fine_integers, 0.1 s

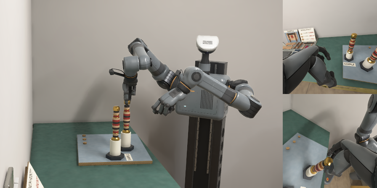R 520 -259 270, 0 -1 -100, -93 -38 0, 36, tips 17 21 123, 26 73 125, 6 73 125, -13 40 67. L 634 -23 258, -28 -33 -90, -89 44 11, 25, tips 18 -18 108, 26 -74 109, 6 -44 75, -13 -40 66. Camera 2174 550 648, -90 -40 -18, -41 91 4
52017,-25913,26975,26030,-17469,32,3595,1675,2063,12324,2588,7285,12491,560,7331,12461,-1309,4000,6657,63422,-2330,25813,14531,-22869,1794,2462,1760,-1796,10801,2647,-7432,10933,560,-4384,7469,-1311,-4020,6644

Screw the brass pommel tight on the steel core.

51976,-25852,26986,26016,-17496,48,3039,1675,2363,12324,2538,6785,12491,560,6931,12461,-1313,4000,6668,63378,-2258,25833,14532,-22867,1797,2466,1741,-1767,10797,2673,-7445,10939,560,-4386,7481,-1330,-4011,6620
